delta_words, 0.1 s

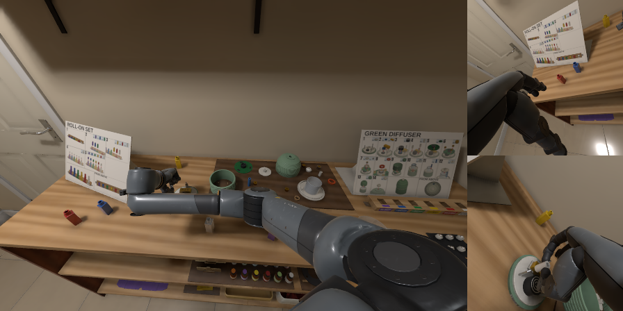R -254 529 448, 21 97 11, -9 -9 99, 1, tips 17 33 107, 25 57 108, 6 45 64, -14 43 56. L -548 320 72, -1 100 -1, 43 -1 -90, 96, tips 17 13 122, 29 -106 123, 6 -107 125, -18 -107 121. Base. Head -25 38. Camera 612, 0 62 79, 100 0 0

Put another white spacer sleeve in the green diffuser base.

R left 2 down 5 near 1 tipaway 0 close 1t501504498i500497498m500500500r500500500 L right 0 B500500500 E501500
